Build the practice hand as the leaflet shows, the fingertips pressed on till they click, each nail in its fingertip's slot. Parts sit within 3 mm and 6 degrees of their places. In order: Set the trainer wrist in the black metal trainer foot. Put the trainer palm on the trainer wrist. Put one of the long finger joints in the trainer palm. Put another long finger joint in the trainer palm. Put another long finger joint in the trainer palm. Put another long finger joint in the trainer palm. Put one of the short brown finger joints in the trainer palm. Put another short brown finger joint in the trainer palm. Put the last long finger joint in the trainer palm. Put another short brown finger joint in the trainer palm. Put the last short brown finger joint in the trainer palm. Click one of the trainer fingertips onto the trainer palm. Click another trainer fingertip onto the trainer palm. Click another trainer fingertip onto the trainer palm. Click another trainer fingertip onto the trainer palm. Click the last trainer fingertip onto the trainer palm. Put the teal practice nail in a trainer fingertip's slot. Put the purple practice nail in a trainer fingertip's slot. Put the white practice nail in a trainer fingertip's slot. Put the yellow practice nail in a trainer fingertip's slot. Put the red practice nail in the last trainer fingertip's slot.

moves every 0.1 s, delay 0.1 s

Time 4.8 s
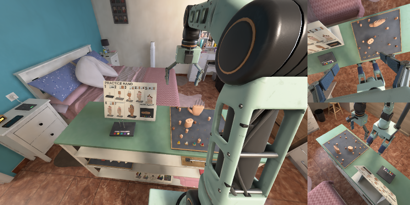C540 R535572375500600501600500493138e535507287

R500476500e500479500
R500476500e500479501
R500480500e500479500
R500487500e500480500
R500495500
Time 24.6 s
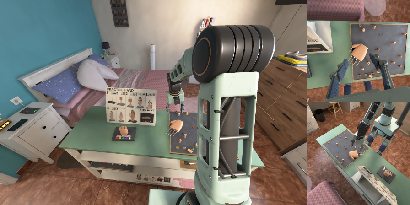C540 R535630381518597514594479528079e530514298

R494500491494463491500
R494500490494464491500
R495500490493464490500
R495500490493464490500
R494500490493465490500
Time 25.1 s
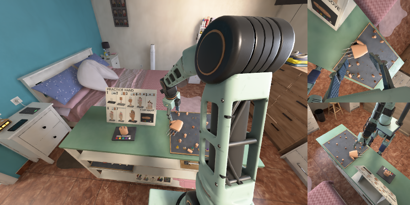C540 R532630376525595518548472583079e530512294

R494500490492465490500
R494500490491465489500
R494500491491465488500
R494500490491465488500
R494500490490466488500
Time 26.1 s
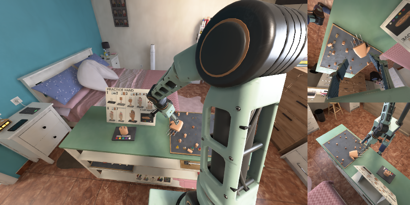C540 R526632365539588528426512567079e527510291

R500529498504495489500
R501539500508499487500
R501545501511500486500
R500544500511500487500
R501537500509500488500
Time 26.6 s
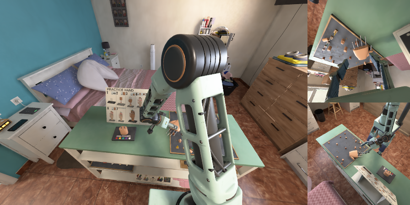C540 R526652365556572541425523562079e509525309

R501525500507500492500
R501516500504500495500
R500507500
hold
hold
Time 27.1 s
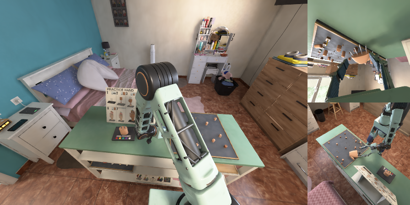C540 R526662365564562546428526565079e500535315

hold
hold
R503504502
R507509505
R509513507
R510515508
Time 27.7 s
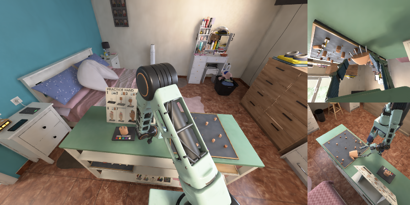C540 R528664367564562546428526565079e500538318

R508514506
R505513504500500501500
R502508502
R500504501
R499501500
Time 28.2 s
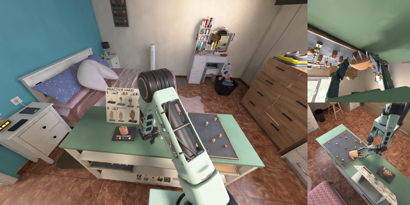C540 R531671369563562546428526565079e500542321

hold
R500500500500500500460
R500500500500500500460
R500500500500500500460
R500500500500500500460
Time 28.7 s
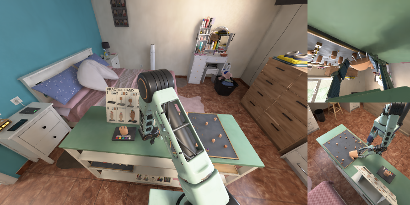C540 R531671369563562546428525565066e500543321

R500500500500500500490
R500500500500500500490
R500500500500500500490
R500499500
R500497500
R500495500
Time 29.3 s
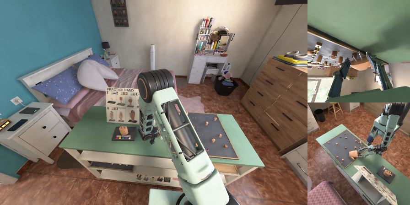C540 R531671369563563546428525565066e500542321

R501494500
hold
R500498500
hold
hold
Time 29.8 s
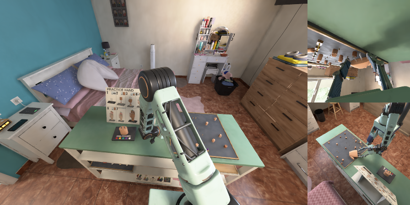C540 R531669369563563546428525565066e501541320

R500494499500500501500
R500487499498500503500
R499477499495501507500
R499468500493501510500
R499459500491500513500
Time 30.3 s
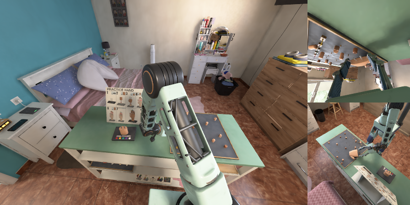C540 R531662369558570542426523564066e510529313

R499454499490500514500
R498456500491500513500
R498464501492500511500
R499476501494501507500
R499484501497501505500
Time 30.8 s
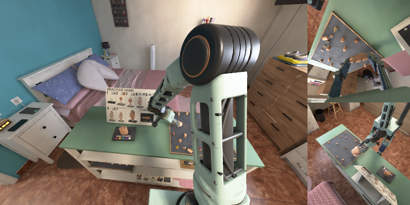C540 R530640369540587529422516560066e528513296

R499492500499500502500
hold
hold
hold
hold
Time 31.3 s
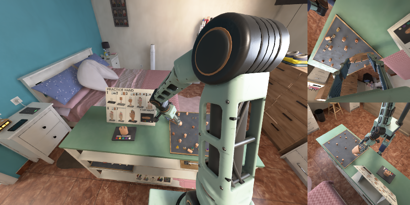C540 R530637368538588527421515560066e529512295

B500495500
B500487500
B500479500
B500476500
B499479500
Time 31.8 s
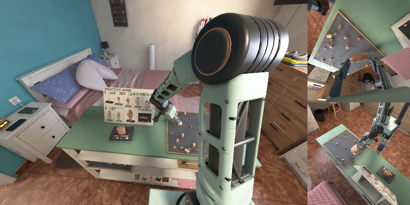C540 R530637368538588527422515560066e529512295

B499487500
hold
hold
R501500503500502503500 B500500500
R504501507499503507500
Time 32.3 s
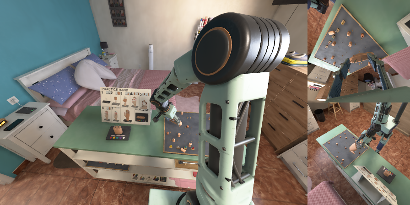C540 R531637369537589527422514561066e530512295

R509502512498506513500
R512502515497509518500
R518502520496512523500
R522503525495515528500
R523504528493517530500
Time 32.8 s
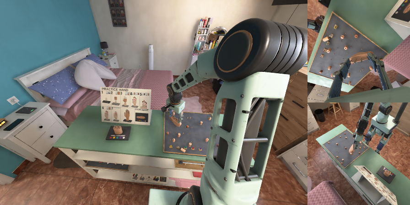C540 R538639379505599515434492575066e547516300

R522503528491517530500
R522503527489516529500
R523503528487516529500
R522503528485516528500
R521503526485515525500
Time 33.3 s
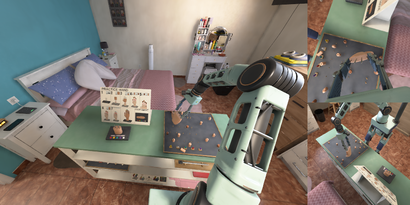C540 R551640394454589498468486594066e576541316

R518503521486512521500
R514503516488509517500
R509502511491506511500
R505502507495503507500
R501501503498501503500
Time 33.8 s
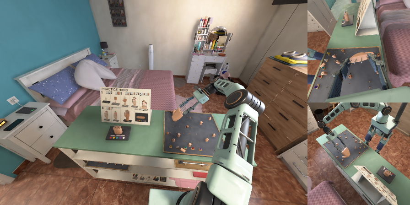C540 R558641402430571491485498599066e583569327

hold
hold
hold
R500500500499500501500
hold
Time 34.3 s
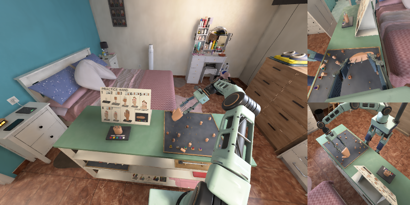C540 R558641402430570490485499599066e583571328

hold
hold
R500499499501500495500
R500500499502500489500
R498500499503500481500
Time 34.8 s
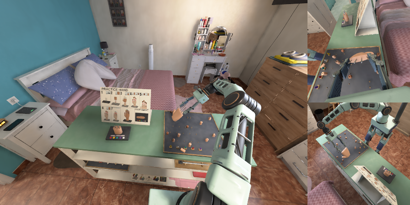C540 R558641402435576491485499599066e582565327

R497501499503500474500
R497500499503500473500
R498500499503499476500
R500502500502499483500
R500505500501500491500
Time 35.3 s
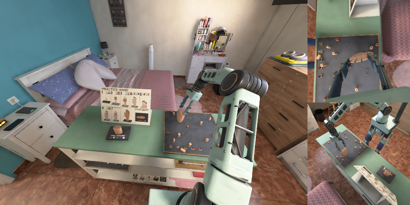C540 R557642402474596496485500599066e567544324

R500506500
R500506500500500499513
hold
hold
hold
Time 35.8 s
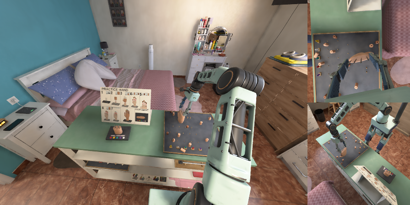C540 R556644402477597496485500599079e565543324

hold
R500494500
R500486500
R500477500
R500471500
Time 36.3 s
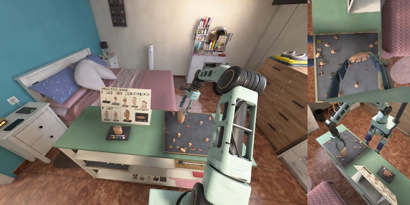C540 R556639402477597496485500599079e565541323

R500468500
R500468500
R500467501
R500468500
R500468500
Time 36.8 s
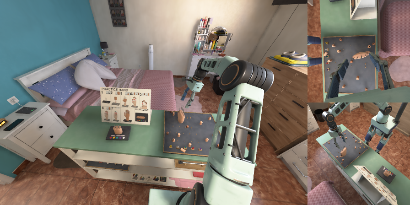C540 R557621402477597496485500599079e563536319

R500468500
R500468501
R500469501
R501469500
R501473500500501500473
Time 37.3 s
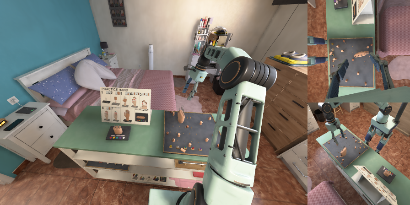C540 R557603402477597496485500599079e561534318

R500484500498508499500
R499495500496516497500
R499500501495525495500
R499500500495532494500
R499500500495534494500
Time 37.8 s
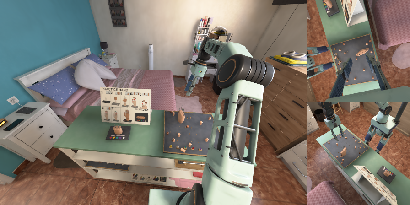C540 R556599402482598498522506597052e557531317

R499500500495535494500
R499500500496535494500
R499500500496535494500
R500500500497535494500
R500501500498535494500
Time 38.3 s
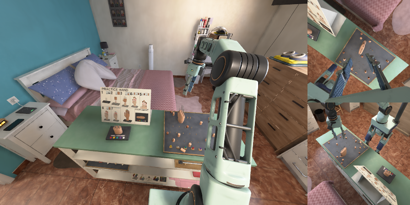C540 R556599402491600499578507562052e550528316

R499503500499535494500
R499507500499533494500
R499514500499524496500
R500521500500514498500
R500532500500506499500
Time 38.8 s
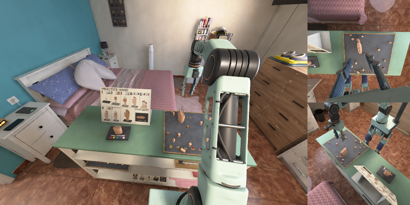C540 R556605402499600500599501515052e545527316

R500540499
R501541499500500500500
R501536499
R500527500
R500516500
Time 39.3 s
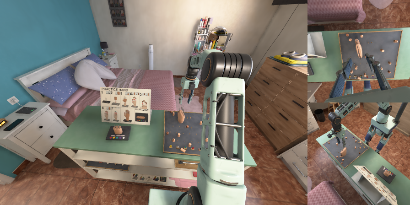C540 R556625402499600499599501514052e545530319

R500508500
hold
hold
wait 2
R501506499501500500500
R501514499501500499500
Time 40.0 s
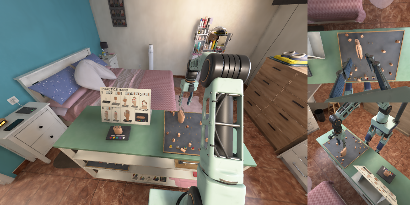C540 R556627402499600500599501514052e545531319

R501522499
R500529500
R500532500
R500532500
R500532500
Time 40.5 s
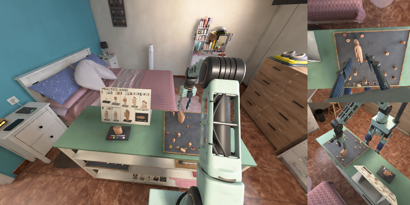C540 R556641402500600500599500514052e546535323

R500532499
R500527499
R500521500
R500513500
R500506500501500500460
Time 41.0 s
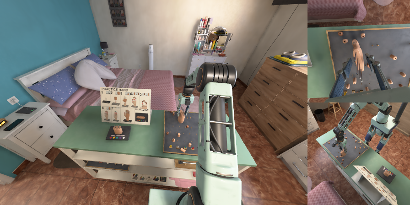C540 R556656402500600500599500514052e546541328

R500502500501500500460
R500500500500500500460
R500500500500500500460
R500500500500500500470
hold
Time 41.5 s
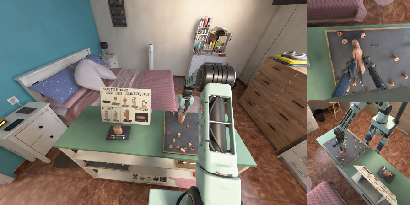C540 R556657402500600501599500514030e546541328

R500499500
R500494500
R500487500
R500480500
R500475500
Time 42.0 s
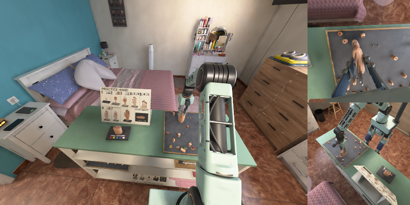C540 R556653402500600501599500514030e546538326

R500471500
R499468501
R492472498500497500500
R482477496500494500500
R467482492499489500500
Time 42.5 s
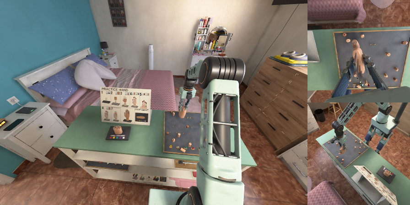C540 R553638401500600501599500517030e544531320

R455486489499484500500
R447489487500481500500
R445490487500480500500
R445491486499480500500
R444491486499479501500
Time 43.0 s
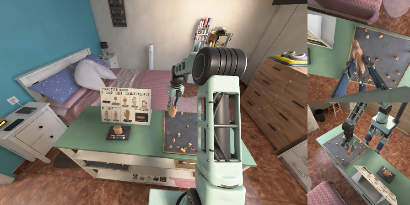C540 R524631394501600501586499551030e534525314

R444491486500480501500
R444492486500480501500
R444492486499480500500
R444491487499480500500
R443491486500479501500
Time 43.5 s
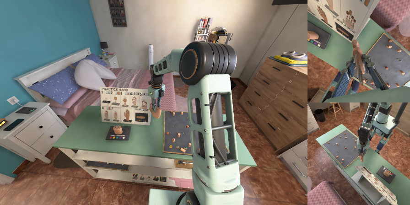C540 R496627386500600500563500578030e525523311

R443492486500480501500
R445493486500481501500
R444495487500481501500
R443496486500482500500
R443498486500484500500
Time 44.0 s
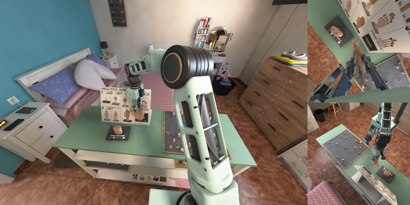C540 R465623378500600500529500596030e513527312

R444501486500486501500
R447503487500487501500
R452504488500489501500
R460504490501492501500
R473503493501495501500
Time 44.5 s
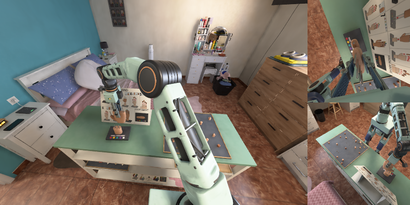C540 R436624371500600500505500600030e499536314

R484501495500497501500
R493500498500498500500
R498499500
hold
hold
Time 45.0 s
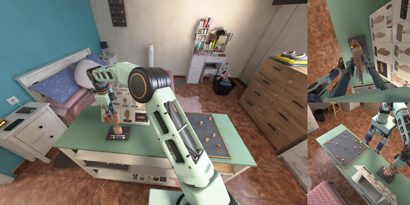C540 R430625369500600500501500600030e496537315

hold
hold
R500506501
R501513502
R501516502
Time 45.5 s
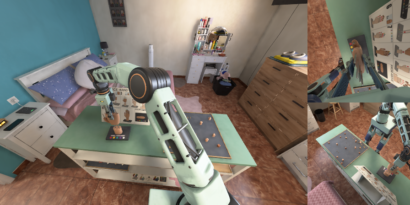C540 R430628370500600500501500600030e496538315

R501513501
R500511500
R500510500
R500515499
R500523499
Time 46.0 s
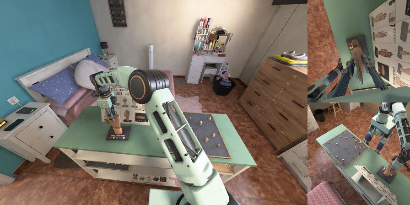C540 R430632371499600501501499600030e495540317

R500527499
R500528498
R500524497498500499500
hold
hold
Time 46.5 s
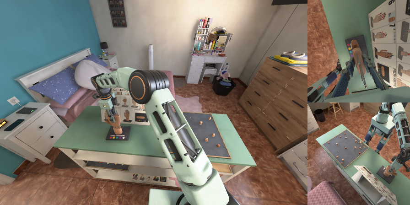C539 R429634372498600502501498600031e495540318

hold
R500515497
R500511497
R500505497
R500500496
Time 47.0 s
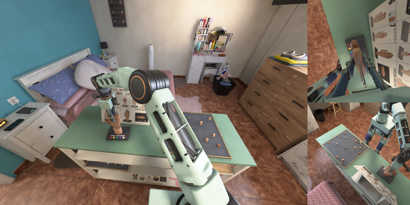C540 R430634371499600502501498600031e495540317

R500496496
R499491498
R499492500
hold
hold
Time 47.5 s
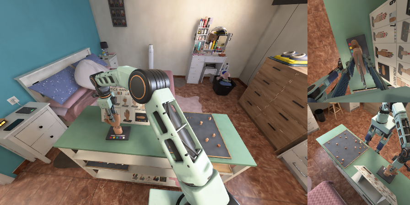C540 R430632370499600500501500600031e496539316

hold
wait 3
R500501499503500500500
R501501498505500500500
R501501497505500500500
R501501498505500500500
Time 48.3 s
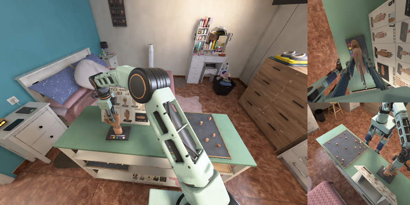C540 R430632370499600505501495600031e496536314

hold
hold
hold
hold
R500500499
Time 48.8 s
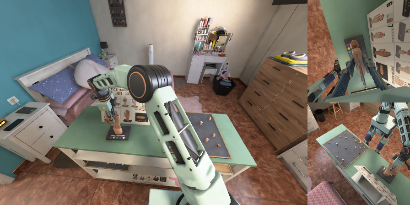C540 R430633369499600509501491600031e496535312

hold
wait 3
R499501500
R499502499
R500502499
R500502500
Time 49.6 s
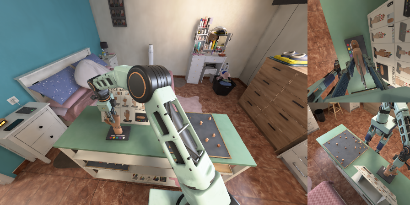C540 R430634369499600508501492600031e496535312

R500503501
R500504500
R500505500
R500505500
R500505500
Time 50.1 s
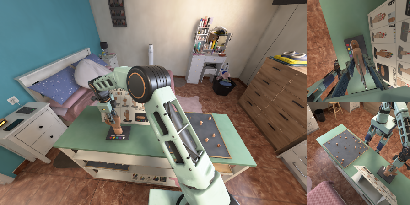C540 R430636369499600509501491600031e495536313

R500505500
R500506500
R500506500
R500505500
R500504500
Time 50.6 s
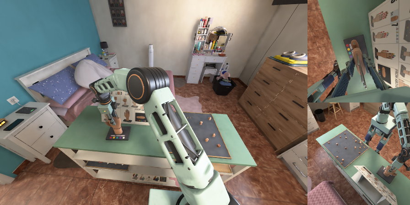C540 R430639369499600508501492600031e495537314

R500504499
R500504499
R501504500
R500503500
hold
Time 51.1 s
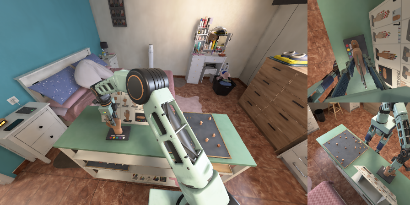C540 R430642369499600508501492600031e494538314

hold
hold
R500501500500500500517
hold
hold
